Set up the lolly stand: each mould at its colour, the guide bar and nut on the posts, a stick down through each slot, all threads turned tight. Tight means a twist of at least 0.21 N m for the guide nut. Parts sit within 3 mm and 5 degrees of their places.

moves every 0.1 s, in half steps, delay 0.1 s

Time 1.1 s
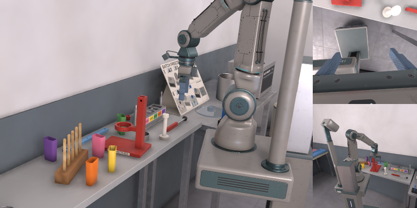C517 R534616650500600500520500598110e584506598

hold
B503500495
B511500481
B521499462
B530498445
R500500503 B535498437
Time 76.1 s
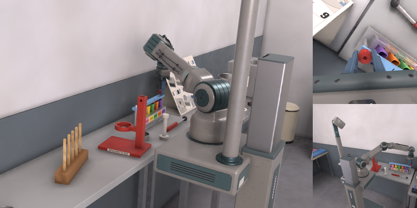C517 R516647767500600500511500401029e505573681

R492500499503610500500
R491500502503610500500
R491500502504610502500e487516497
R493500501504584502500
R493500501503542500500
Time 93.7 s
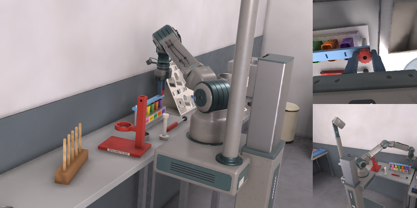C517 R514648767500600500549500587029e513563683

R500500500500606500500
R500500500500612500500
R499500498501612502500
R499500498503612500500e478518495
R499500498502612499500
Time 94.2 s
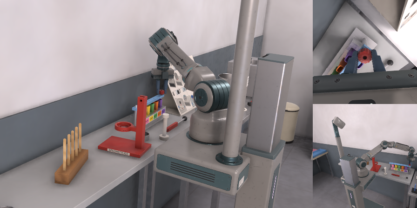C517 R515648767500600500599500510029e508568682

R499500498500612500500
R499500498501612502500
R499500498503612500500e482518497
R499500498502614499500
R499500498500614500500
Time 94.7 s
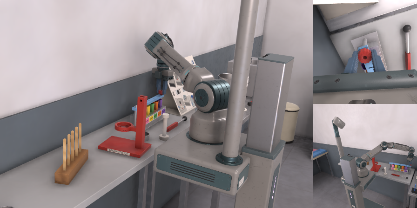C517 R515648767500600500568500427029e505571681

R499500498501612502500
R499500498501612502500e488516495
R499500498503612500500
R499500498503612500500
R499500498503614500500
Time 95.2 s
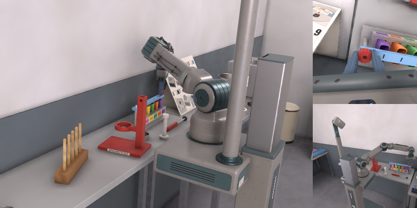C517 R515648767500600500463500407029e503576681

R499500498501610502500e490516498
R499500498500576500500
R499500498500532500500
hold
hold
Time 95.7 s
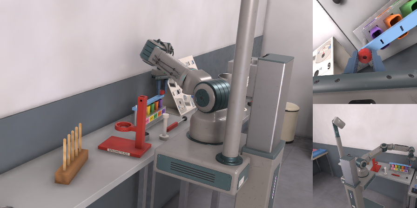C517 R515648767500600500414500448029e502578681

R499500498500500500510
hold
hold
hold
R500498500500484500500
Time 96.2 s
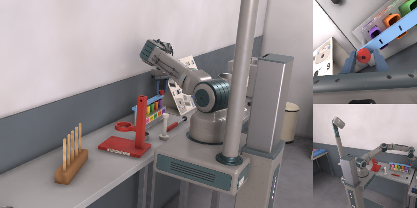C517 R514648767500600500414500449039e501578681

R500498500500444500500
R500500500500408500500
R500500500500394500500e504488499
R502500499499392498500
R500500500499392498500
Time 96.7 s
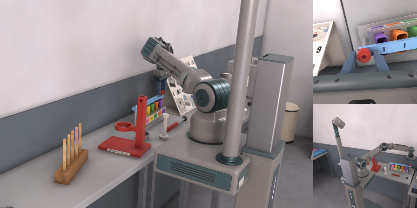C517 R514648767500600500454500411039e502576681

R501498502500392500500e508488504
R503498500498392501500
R502500499499394498500
R500500500499394498500
R500500500499392498500e510488502
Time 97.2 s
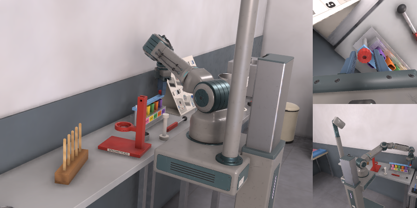C517 R515648767500600500549500413039e505572681

R500500500498392501500
R500500500498392501500
R500498500499392498500
R500500500499392498500e511488501
R500500500500394500500
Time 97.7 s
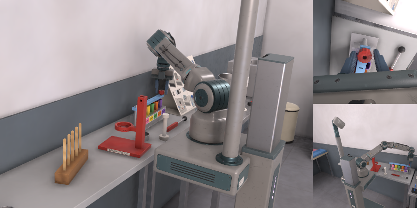C517 R515648767500600500600500492039e508568682

R502500499500410500500
R500498500500448500500
hold
hold
hold
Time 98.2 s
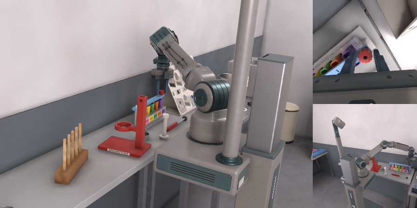C517 R514648767500600500586500552039e511565682

R502500499500502500484
hold
R500500500500500500500
hold
R500500500500516500500
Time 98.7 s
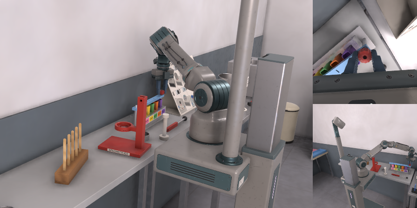C517 R515648767500600500586500551028e511565682

R500500500500558500494e486514499
R500500500500594500500
R500500500500608500500
R500500500502610499500
R500500500503610500500
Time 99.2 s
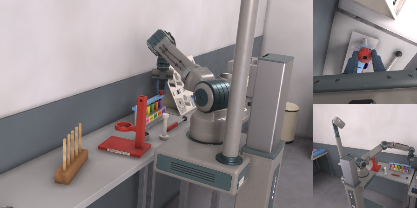C517 R515648767500600500599500487028e508568682

R500500500503610500500e482520497
R500500500503610500500
R500500500501612502500
R499500498501612502500
R499500498503610500500e486516499
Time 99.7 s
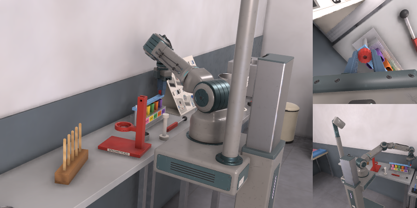C517 R515648767500600500532500405028e504573681

R499500498503610500500
R499500498503604500500
R499500498501584502500
R499500498500564500500e494512499
R500500497500548500500
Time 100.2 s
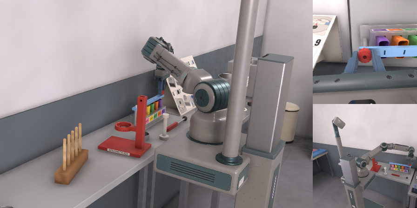C517 R515648767500600500452500412028e503576681

R500500497502538499500
R500500497502528499500
R500500497500520500500
R499500498500514500500
R499500498500510500500
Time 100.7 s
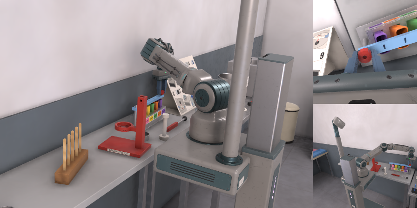C517 R515648767500600500433500425028e502577681

hold
hold
R500500497500500500512
hold
hold
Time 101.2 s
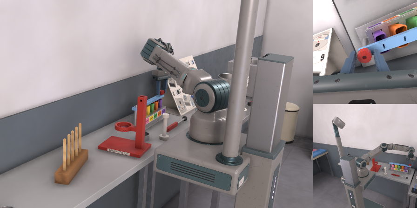C517 R515648767500600500431500427040e502577681

hold
R500498500
R500488500
R499472498
R496442493500496500500e497474487
R492418484500490500500e494460479
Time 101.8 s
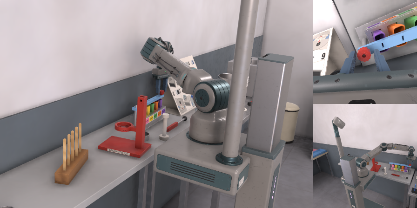C517 R514645767500600500431500427040e502576680

R477418457500470500500e476442455
R463436427500450500500e456434430
R451464408500436500500e446438412
R449488403499432498500e449446410
R451500403499430498500e456450409
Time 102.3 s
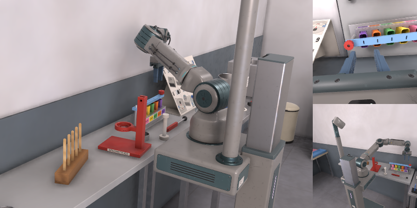C517 R507628753500600501459500409040e494561666

R450502401499432498500e466450409
R450502401499432498500e476452411
R449502403497432500500e485454412
R450502404497430500500e491454414
R450502401500430500500e500454415
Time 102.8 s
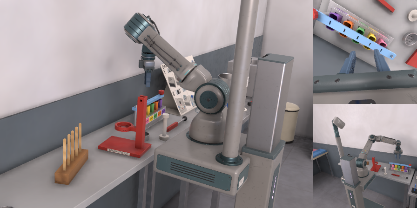C517 R493629724500600500527500404040e486546638

R450502401500432500500
R449502403499432498500
R450502404499432498500
R449502403499432498500
R449502403497432500500e525466433
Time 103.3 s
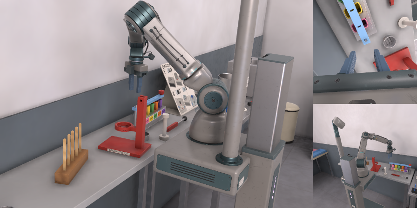C517 R480629698500600501579500438040e490534616

R449502403498432501500e526470437
R449502403500432500500
R449502403500432500500
R450502404499432498500
R450502404499432498500
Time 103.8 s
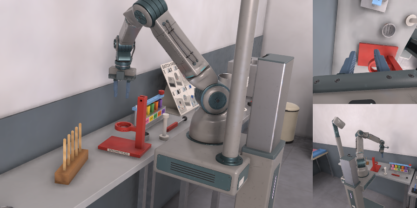C517 R468630674500600501600500491040e496527604

R450502401500432500500e527484460
R450502401500432500500
R449502403499432498500
R447502404499432498500
R449502403498432501500
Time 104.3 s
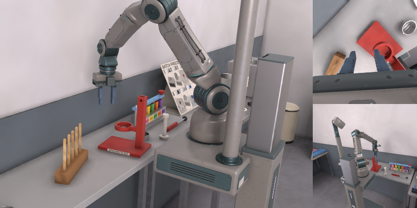C517 R453630646501600500582499557040e504523593

R450502401498432501500e508500472
R450502404500434500500
R450502404500434500500
R456506415500440500500
R463508430500450500500
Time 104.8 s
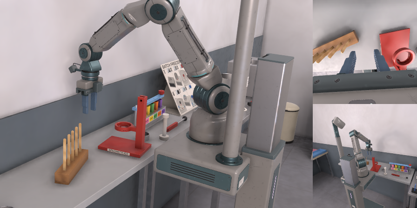C517 R440631620500600500534500594040e505523586

R475516453500468500500
R488522476500484500500
R498516494
hold
hold
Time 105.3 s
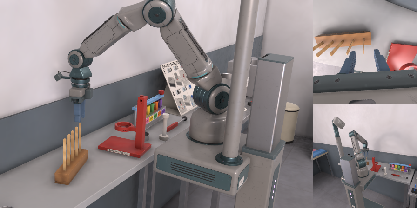C517 R436635611500600501514499599040e503525585

R503508497498500501475
R506518495498502501500
R505532496
R503540497
R501536502
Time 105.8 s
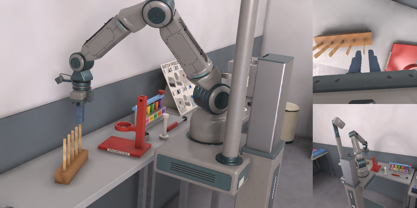C517 R437640611499600500515500599015e500527585

R500522503
R500510500
hold
hold
hold
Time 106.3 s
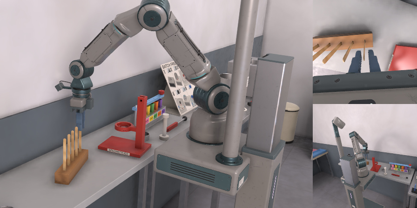C517 R437644611499600500515500599015e499528585

R500500500500500500485
hold
hold
hold
R500492500
R500476500e511494494
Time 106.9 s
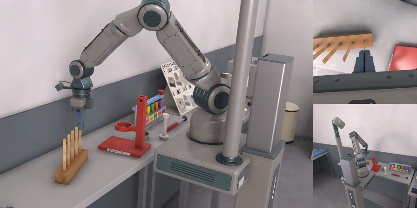C517 R437644611500600500515500599001e499528585

R501450502
R501424502
R509404514
R518392532499502498500
R530400558499504498500
